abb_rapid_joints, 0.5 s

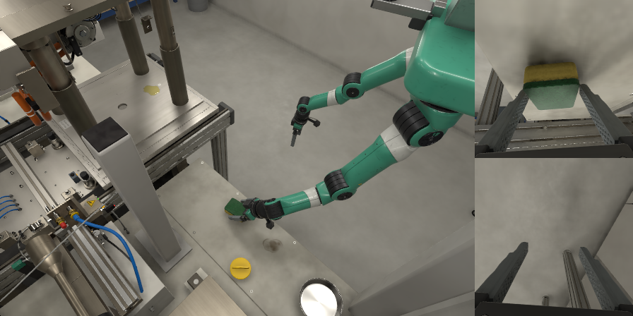R joints -9 35 20 0 -55 9, 370 -144 758, 0 0 -100, 0 100 0, 80. L joints 38 20 51 38 -46 -65, 426 397 823, 64 -6 -76, 10 99 0, 80. Torso joints 397. Base. Camera 164 881 1946, 28 -52 -81, -88 -48 0
T_ROB_R: MoveAbsJ [-8.5,35.1,19.7,0.0,-54.8,8.5], vmax, fine, tool0;
T_ROB_R: g_MoveTo 80.0;
T_ROB_L: MoveAbsJ [38.3,19.7,50.9,38.5,-46.1,-65.3], vmax, fine, tool0;
T_ROB_L: g_MoveTo 79.6;
Set_torso [397.1];
Set_base [0.0,0.0,0.0];

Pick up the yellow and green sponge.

T_ROB_R: MoveAbsJ [-8.5,35.0,19.8,0.0,-54.9,8.5], vmax, fine, tool0;
T_ROB_L: MoveAbsJ [38.3,19.6,50.9,38.6,-46.1,-65.4], vmax, fine, tool0;
T_ROB_L: g_MoveTo 55.0;
Set_base [0.1,-0.1,0.0];
